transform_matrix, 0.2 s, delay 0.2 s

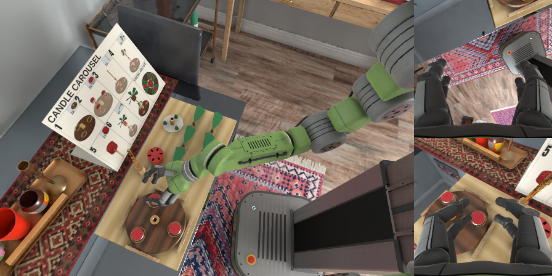R 572 1 110, 72 27 -64, 36 -93 1, 45, tips 18 -31 147, 18 31 147, -18 30 146, -18 -31 147. L 418 299 200, 3 -1 -100, -60 -80 -1, 126, tips 18 74 147, 18 -74 147, -18 -74 147, -18 74 147. Base. Camera 405 187 894, 3 -44 -90, -99 -13 4
right matrix: 0.594 0.359 0.720 0.572 0.234 -0.933 0.273 0.001 0.770 0.007 -0.639 0.110; gripper: 0.045; thumb: 0.018 -0.031 0.147; index: 0.018 0.031 0.147; middle: -0.018 0.030 0.146; ring: -0.018 -0.031 0.147
left matrix: 0.800 -0.600 0.025 0.418 -0.600 -0.800 -0.010 0.299 0.026 -0.007 -1.000 0.200; gripper: 0.126; thumb: 0.018 0.074 0.147; index: 0.018 -0.074 0.147; middle: -0.018 -0.074 0.147; ring: -0.018 0.074 0.147
base: 0.000 0.000 0.000

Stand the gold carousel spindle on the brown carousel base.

right matrix: 0.595 0.359 0.719 0.565 0.235 -0.933 0.271 -0.048 0.769 0.008 -0.640 0.152; ring: -0.018 -0.030 0.146
left matrix: 0.800 -0.600 0.025 0.418 -0.600 -0.800 -0.009 0.299 0.025 -0.008 -1.000 0.201
